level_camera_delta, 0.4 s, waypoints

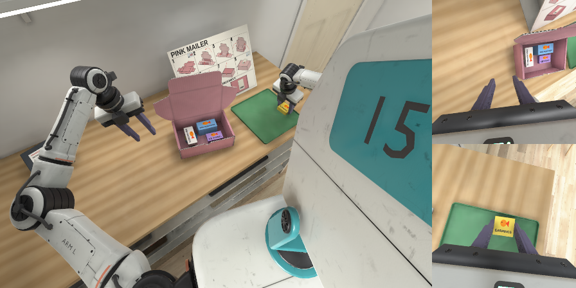R 363 721 690, 27 93 23, 64 0 -77, 54. L -234 583 416, 24 97 8, 92 -26 30, 50. Base. Camera 744, 2 84 54, 100 -3 0

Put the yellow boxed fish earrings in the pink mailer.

R473455483499489500490 L500500500 B500500500
